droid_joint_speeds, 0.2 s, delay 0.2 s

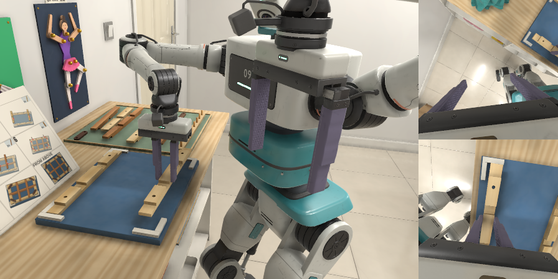R joints 95 29 -96 122 -88 85 41, 340 -78 79, 0 0 -100, 77 -64 0, 31. L joints 6 127 23 118 136 -94 36, 301 323 313, 0 0 -100, 0 -100 0, 128. Torso joints 318. Base. Camera 602 649 537, -43 -80 -41, -89 46 3

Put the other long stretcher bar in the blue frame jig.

[0.00, 0.00, 0.00, 0.00, 0.00, 0.00, 0.00, 1.00, 0.00, 0.00, 0.00, 0.00, 0.00, 0.00, 0.00, 0.00, 0.000, 0.000, 0.000, 0.00]
